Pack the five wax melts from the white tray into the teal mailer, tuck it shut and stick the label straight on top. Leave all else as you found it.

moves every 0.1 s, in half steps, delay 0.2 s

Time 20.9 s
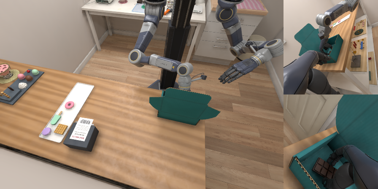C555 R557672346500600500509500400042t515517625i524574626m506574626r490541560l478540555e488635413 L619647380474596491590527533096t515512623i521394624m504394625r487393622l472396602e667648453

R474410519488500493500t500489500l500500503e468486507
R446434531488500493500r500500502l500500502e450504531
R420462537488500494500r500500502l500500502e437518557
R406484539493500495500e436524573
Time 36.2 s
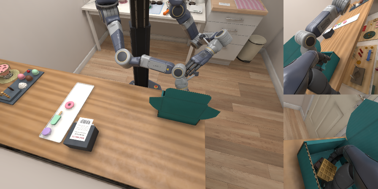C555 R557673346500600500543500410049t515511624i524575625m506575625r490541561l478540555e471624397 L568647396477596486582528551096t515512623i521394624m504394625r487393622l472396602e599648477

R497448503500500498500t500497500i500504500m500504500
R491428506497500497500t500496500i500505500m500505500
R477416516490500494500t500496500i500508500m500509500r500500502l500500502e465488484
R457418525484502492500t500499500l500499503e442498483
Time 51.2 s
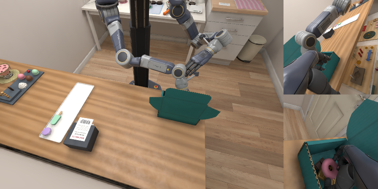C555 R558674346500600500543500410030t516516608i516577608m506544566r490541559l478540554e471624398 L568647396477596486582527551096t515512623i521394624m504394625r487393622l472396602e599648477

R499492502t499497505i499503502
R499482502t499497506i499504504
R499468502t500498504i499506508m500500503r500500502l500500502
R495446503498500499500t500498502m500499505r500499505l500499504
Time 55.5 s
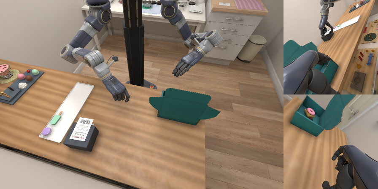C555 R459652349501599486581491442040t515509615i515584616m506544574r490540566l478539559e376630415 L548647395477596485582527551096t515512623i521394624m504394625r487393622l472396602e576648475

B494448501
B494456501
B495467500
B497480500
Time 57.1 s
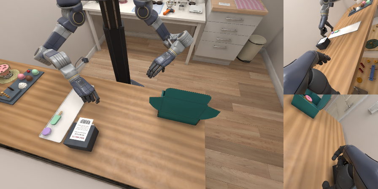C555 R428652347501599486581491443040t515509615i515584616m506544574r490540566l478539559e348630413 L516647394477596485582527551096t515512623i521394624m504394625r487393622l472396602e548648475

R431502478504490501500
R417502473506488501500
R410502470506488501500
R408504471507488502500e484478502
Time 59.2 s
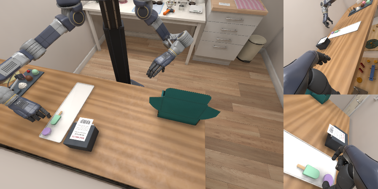C555 R369655326500600500594500467042t515508616i515586618m506543576r490540566l478539559e345614407 L516647394477596485582527551096t515512623i521394624m504394625r487393622l472396602e547648475

Rt500488502i506510501m501553527
Rt501493500m501538508
Rt502497500i503501500m501518500
hold
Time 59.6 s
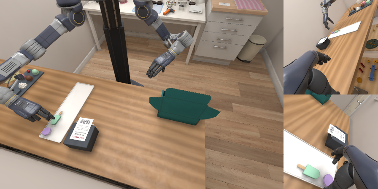C555 R369655326500600500595500468096t514489623i522605624m506594626r490540566l478539559e345614406 L516647394477596485582527551096t515512623i521394624m504394625r487393622l472396602e547648475

hold
Rt500506501i500491501m500493500
Rt500511501i500485501m500488500
R501498504t500514501i500486501m500488500
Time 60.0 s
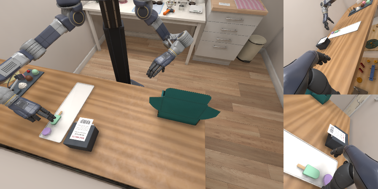C555 R369655326500600500595500468096t515488623i524605624m506606625r490540566l478539559e345614406 L516647394477596485582527551096t515512623i521394624m504394625r487393622l472396602e547648475

Rt500513500i500489500m500488500
Rt500512500i500488500m500488500
Rt500514500i500489500m500488500
R500498502t500512500i500490500m500488500
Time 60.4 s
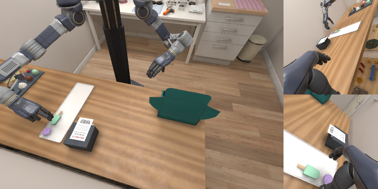C555 R369655326500600500595500468070t515504624i523588626m506590625r490540566l478539559e345614406 L516647394477596485582527551096t515512623i521394624m504394625r487393622l472396602e547648475

Rt500507500i500498500m500498500
Rt500498500i500499500m500499500
Rt499500500i500498500m500498500
Rt501515498i499490499m500490498r500501498l501500499
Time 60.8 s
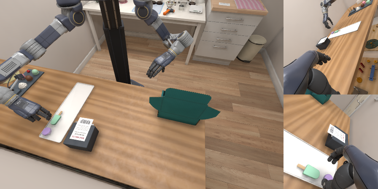C555 R369655326500600500595500468048t515516624i523578626m506580625r490540566l478539559e345614406 L516647394477596485582527551096t515512623i521394624m504394625r487393622l472396602e547648475

Rt500504500i500498500m500496500r500501500l501500500
hold
Rm500503501r500500501
R501504506
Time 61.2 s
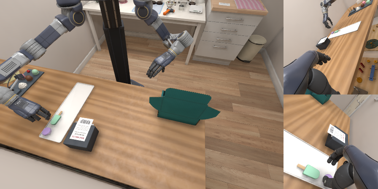C555 R369655326500600500595500468036t516522624i523573625m506574625r490541565l479539559e345614406 L516647394477596485582527551096t515512623i521394624m504394625r487393622l472396602e547648475

R505520513498496500500e496510509
R507538521498492500500e495520514
R509552527500492500500e498528517
R508556525500492500500
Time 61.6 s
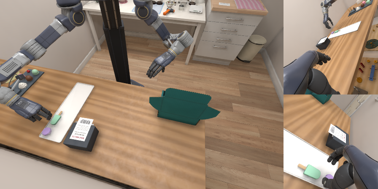C555 R369658328500600500595500469043t515518624i523575626m506576625r490541566l479539559e344616408 L516647394477596485582527551096t515512623i521394624m504394625r487393622l472396602e547648475

R506550517
R505542511500496500500
R503534505
R502528501
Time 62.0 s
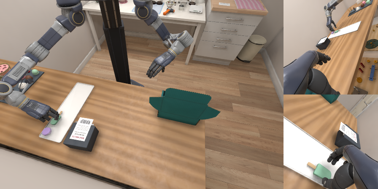C555 R371670332500600500597500474043t515518624i523575626m506576625r490541566l479539559e345622411 L516647394477596485582527551096t515512623i521394624m504394625r487393622l472396602e547648475

R502518501
R504508501
R506504501
R506506501
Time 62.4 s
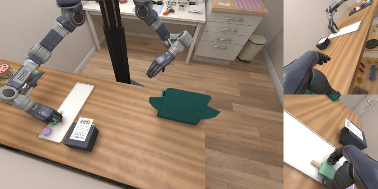C555 R371675332500600500597500475043t515518624i523575626m506576625r490541566l479539559e346624411 L516647394477596485582527551096t515512623i521394624m504394625r487393622l472396602e547648475

R504510501
hold
R500510502
Rt500504500
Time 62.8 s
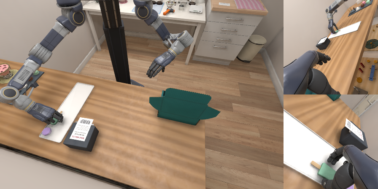C555 R372675332499600500597501475046t515515624i523575626m506576625r490541566l479539559e346624411 L516647394477596485582527551096t515512623i521394624m504394625r487393622l472396602e547648475

Rt500505500
hold
R500508502t500506500
R500502502
R502498501t500507500
R504498501
R506496501t500499500
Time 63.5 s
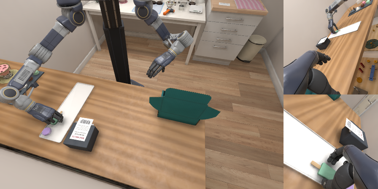C555 R372675332499600500597501475042t515519625i523575626m506576625r490541566l479539559e347624411 L516647394477596485582527551096t515512623i521394624m504394625r487393622l472396602e548648474

R505498503t500497500
R503502503
R500506502t500498500
R500508502
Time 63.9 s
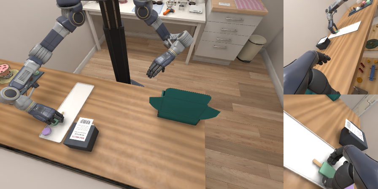C555 R373675331500600500597500475042t515519625i523575626m506576625r490541566l479539559e347624411 L516647394477596485582527551096t515512623i521394624m504394625r487393622l472396602e548648475

hold
hold
Rt500505500i500495500m500495500
hold
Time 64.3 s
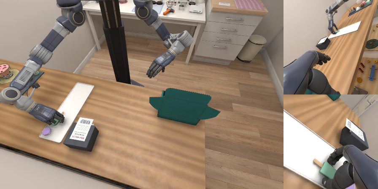C555 R373676331500600500597500475043t515518625i523575626m506576625r490541566l479539559e347625411 L516647394477596485582527551096t515512623i521394624m504394625r487393622l472396602e548648475

Ri500494500m500495500
Rt500505500i500494500m500495500
Rt500505500i500494500m500495500
Rt500501500i500499500m500495500
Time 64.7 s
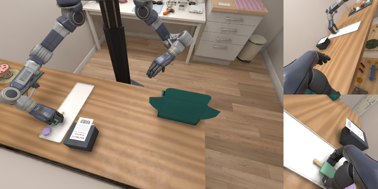C555 R373676331500600500597500475034t515521625i524570626m506570625r490541566l479539559e347625411 L516647394477596485582527551096t515512623i521394624m504394625r487393622l472396602e547648475

Rm500498500
Rt500507499i500496499m500498499r500500499l500500499
Rm500499499r500500497l500500498
Ri500495499l500500497
R499500502m500498499r500500497
R499488502r500501497l500501498
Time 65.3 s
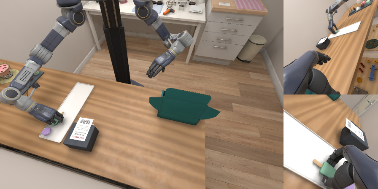C555 R373676331500600500597500475032t515522625i524569626m506568625r490540564l479539558e347625411 L516647394477596485582527551096t515512623i521394624m504394625r487393622l472396602e548648475

R500470502
R500444502e485474499
R510428508498502499500
R538430520498508499500
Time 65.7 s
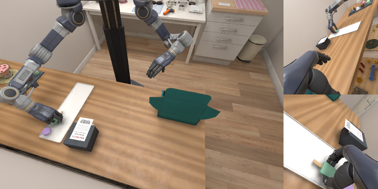C555 R373672331500600500597500475032t514522625i524569626m506568625r490541561l478540556e345622411 L516647394477596486582527551096t515512623i521394624m504394625r487393622l472396602e548648475

R565444531497516497500
R584466541497520495500t502507498i499496499l500500499
R593482545497522495500e494532534
R595488545497522495500
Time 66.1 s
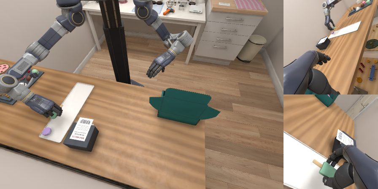C555 R383658336501600498594498467031t514522625i524569626m506568625r490541561l478540556e342625417 L516647394477596485582527551096t515512623i521394624m504394625r487393622l472396602e548648475

R595486545497522495500
R596486547497522495500
R596488547497522495500
R596488547497522495500e516518500
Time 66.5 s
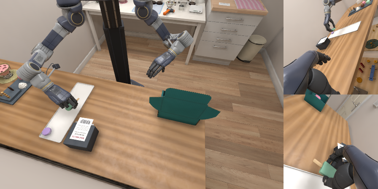C555 R404656346504600495587494451031t515522624i524569626m506568625r490541561l478540555e342632422 L516647394477596486582527551096t515512623i521394624m504394625r487393622l472396602e548648474

R595488545497522495500e518514491
R595488545494522493500e527518483
R596488547496522493500
R596488547497522495500
